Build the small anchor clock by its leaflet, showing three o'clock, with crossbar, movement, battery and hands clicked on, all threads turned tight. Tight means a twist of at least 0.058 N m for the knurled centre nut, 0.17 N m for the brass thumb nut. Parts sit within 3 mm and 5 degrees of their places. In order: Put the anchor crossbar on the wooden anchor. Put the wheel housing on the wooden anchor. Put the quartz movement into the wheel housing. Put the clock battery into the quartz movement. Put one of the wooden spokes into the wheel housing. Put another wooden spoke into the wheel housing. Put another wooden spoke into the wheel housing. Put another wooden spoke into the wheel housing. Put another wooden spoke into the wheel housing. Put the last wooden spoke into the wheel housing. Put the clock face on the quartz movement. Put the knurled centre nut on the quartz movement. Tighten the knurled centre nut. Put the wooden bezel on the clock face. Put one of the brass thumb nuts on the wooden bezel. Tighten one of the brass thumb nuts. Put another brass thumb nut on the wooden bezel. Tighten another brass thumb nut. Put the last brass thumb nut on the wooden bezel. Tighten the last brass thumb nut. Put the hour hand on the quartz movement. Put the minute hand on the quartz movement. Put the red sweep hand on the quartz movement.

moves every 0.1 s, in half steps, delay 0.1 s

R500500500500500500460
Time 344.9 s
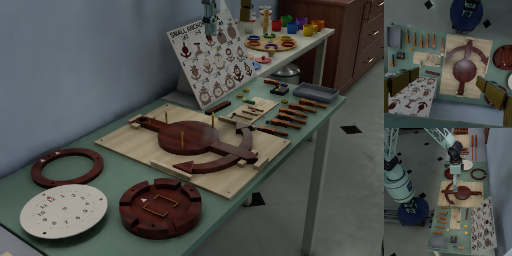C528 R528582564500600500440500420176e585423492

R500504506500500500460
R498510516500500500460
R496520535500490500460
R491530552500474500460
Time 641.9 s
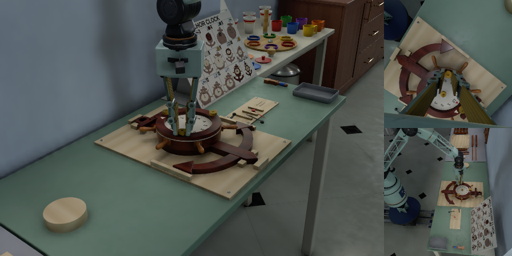C528 R493641521500600501402500521022e569481470

R501500498500580500500
R501500498500580500500
R501500498500580500500
R501500498500580500500
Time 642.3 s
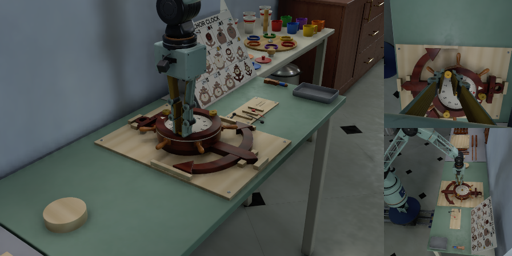C528 R493641521500600501432500573022e569481470

R501500498499580502500
R501500498499578502500
R501500498500578500500
R501500498498580499500
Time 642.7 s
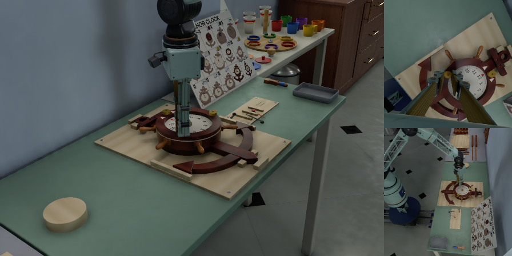C528 R493641521500600501486499599022e569481470

R500500500500580500500
R500500500500560500500
R500500500500528500500
hold
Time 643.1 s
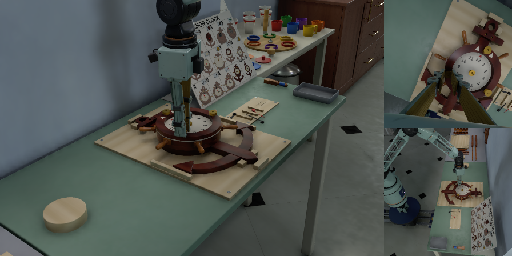C528 R493641521500600500535500594022e569481470

hold
R500500500500500500510
R500500500500500500509
hold
hold
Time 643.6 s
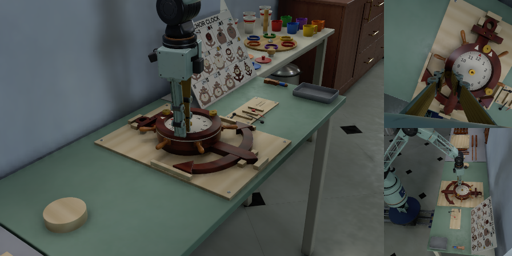C528 R493641521500600500536500593027e569481470

R500500500500494500500
R500500500500466500500
R500500500500436500500
R500500500500424500500
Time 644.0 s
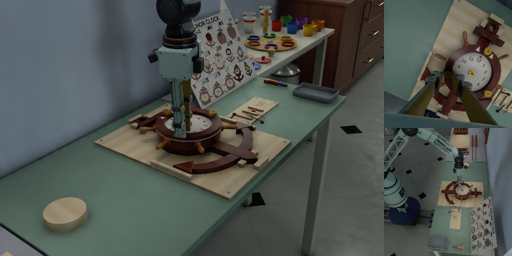C528 R493641521500600500525500597031e569481470

R500500500500422500500
R500500500500420500500
R500500500500420500500
R500500500500422500500
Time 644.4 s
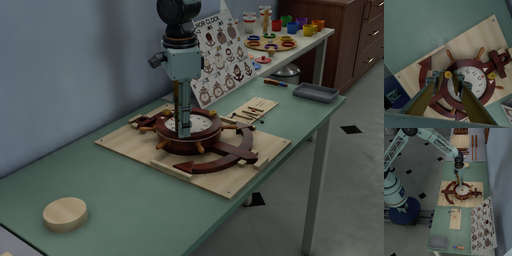C528 R493641521500600501467499594031e569481470

R500500500500422500500
R500500500500422500500
R500500500500422500500
R500500500500422500500
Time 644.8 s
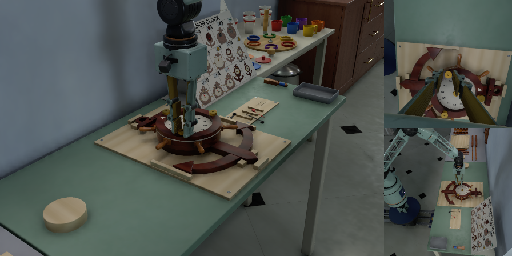C528 R493641521500600500419499558031e569481470

R500500500501422498500
R500500500501422498500
R500500500500422500500
R500500500500422500500
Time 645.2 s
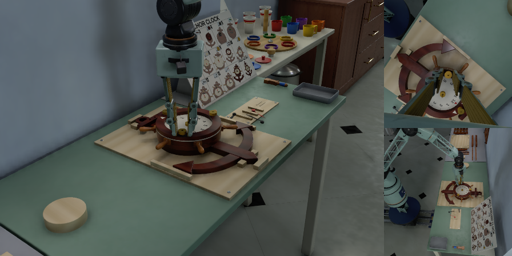C528 R493641521500600501400500502031e569481470

R500500500500422500500
R500500500500422500500
R502500501500422500500
R500500500500422500500
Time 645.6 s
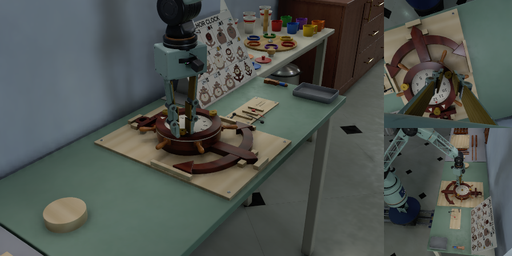C528 R493641521500600500417500445031e569481470

R500500500500422500500
R500500500501422498500
R500500500501422498500
R498500499500422500500
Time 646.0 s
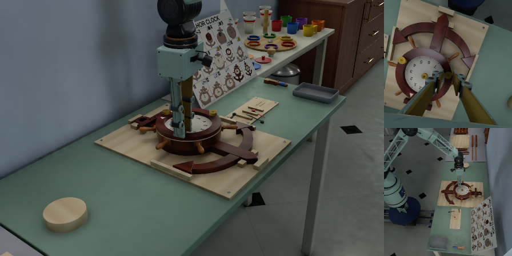C528 R494641521500600500462500407031e569481470

R500500500500422500500
R500500500500420500500
R500500500500422500500
R500500500500422500500
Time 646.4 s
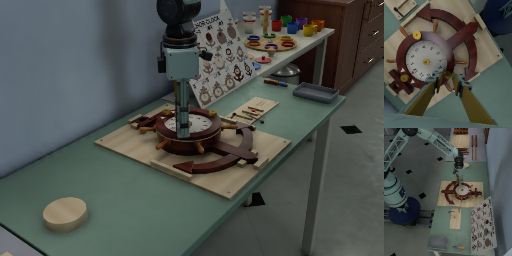C528 R493641521500600500522500402031e569481470

R500500500500422500500
R500500500500422500500
R500500500500422500500
R500500500500422500500
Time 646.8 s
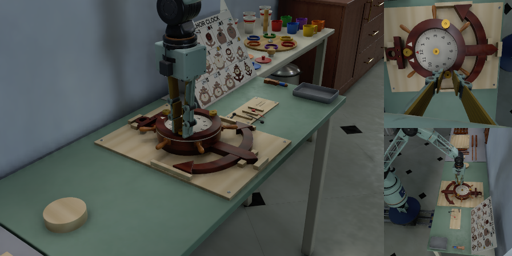C528 R493641521500600500573500432031e569481470

R500500500500422500500
R500500500500422500500
R500500500500422500500
R500500500500422500500
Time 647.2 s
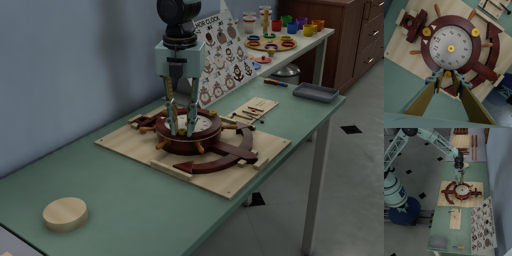C528 R493641521500600500599500486031e569481470

R500500500500422500484
R500500500500442500500
R500500500500474500500
hold
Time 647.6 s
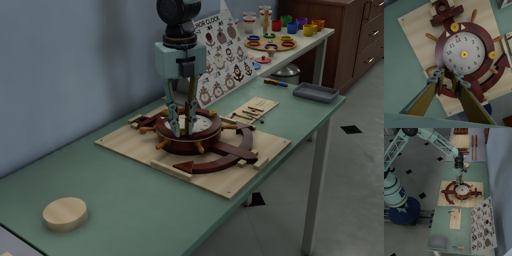C528 R493641521500600500592500539023e569481470

hold
R502500501500524500500
R502500501500556500490
R502502501500574500500
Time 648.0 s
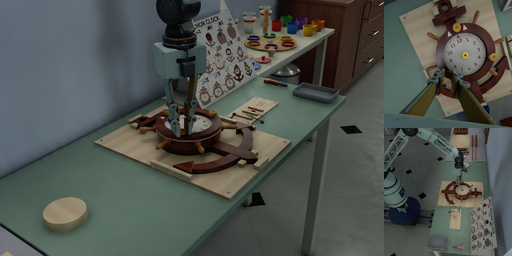C528 R493641521500600500594500535022e569481470

R502502501500578500500
R502502501500580500500
R502502501500580500500
R503502499500580500500
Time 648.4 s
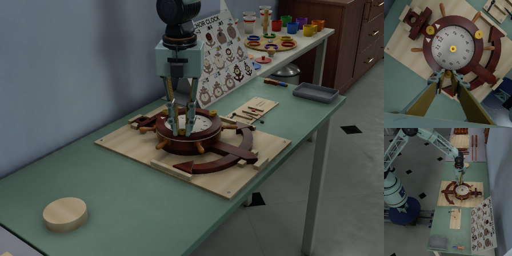C528 R493641521500600500598500478022e569481470

R503502499500580500500
R502502501500580500500
R502502501500580500500
R503502499500580500500
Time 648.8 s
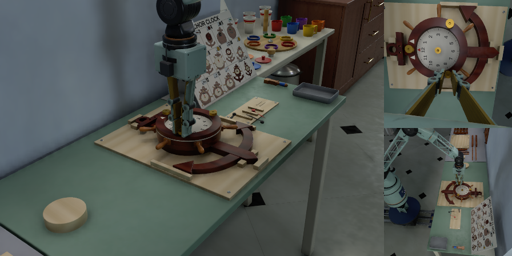C528 R493641521500600500568500427022e569481470

R503502499500580500500
R503502499500580500500
R503502499500580500500
R503500499500578500500
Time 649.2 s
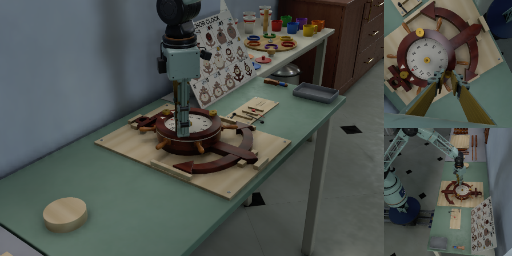C528 R493641521500600500514500401022e569481470

R503500499500580500500
R503500499500580500500
R503500499500580500500
R503500499498580499500
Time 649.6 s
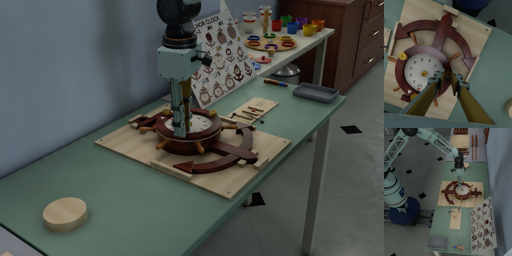C528 R493641521500600501456500410022e569481470

R503500499498580499500
R503500499500580500500
R503500499500580500500
R503500499498580499500
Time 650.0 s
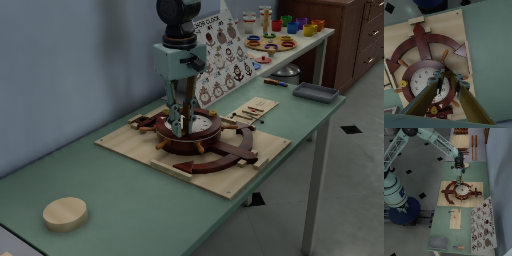C528 R493641521500600501413500452022e569481470

R503500499498580499500
R503500499500580500500
R503500499500578500500
R503500499500580500500
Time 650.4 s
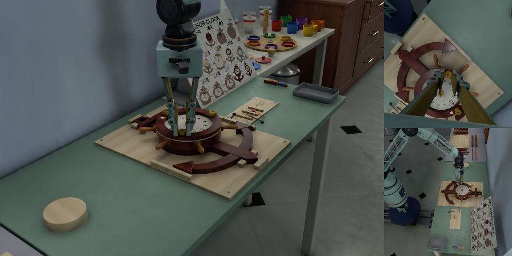C528 R493641521500600501400500510022e569481470

R503500499500580500500
R503500499500580500500
R503500499500580500500
R503500499499580502500
